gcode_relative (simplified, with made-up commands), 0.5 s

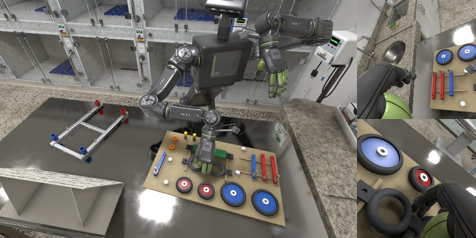R 527 -256 26, 0 1 -100, 86 -51 0, 35, tips 15 22 124, 23 72 125, 6 72 126, -10 40 66, -21 39 60. L 427 -18 336, 0 0 -100, -100 0 0, 96, tips 15 12 123, 21 -106 124, 4 -106 125, -13 -107 122, -28 -104 102. Base. Camera 912 -500 725, -70 20 -69, 27 96 1

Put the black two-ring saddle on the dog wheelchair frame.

T1 G91 G1 X0.1 Y-0.3 Z-2.6 A0.0 B0.0 C0.0 S35.0
